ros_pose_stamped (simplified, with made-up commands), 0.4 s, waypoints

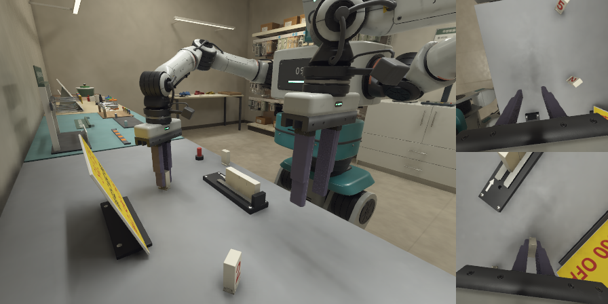R 571 -89 26, 0 0 -100, 84 54 0, 17. L 425 275 119, 0 0 -100, 100 5 0, 51. Base. Camera 729 479 303, -52 -79 -32, -84 54 2
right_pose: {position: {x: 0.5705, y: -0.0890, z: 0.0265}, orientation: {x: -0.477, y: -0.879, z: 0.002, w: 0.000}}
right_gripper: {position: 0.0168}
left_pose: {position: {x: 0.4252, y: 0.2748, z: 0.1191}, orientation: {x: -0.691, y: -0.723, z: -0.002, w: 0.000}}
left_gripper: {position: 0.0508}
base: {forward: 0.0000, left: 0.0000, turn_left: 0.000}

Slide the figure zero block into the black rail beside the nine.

right_pose: {position: {x: 0.5704, y: -0.0891, z: 0.0438}, orientation: {x: -0.424, y: -0.906, z: 0.001, w: -0.001}}
right_gripper: {position: 0.0000}
left_pose: {position: {x: 0.4253, y: 0.2749, z: 0.1190}, orientation: {x: -0.691, y: -0.723, z: -0.002, w: 0.000}}
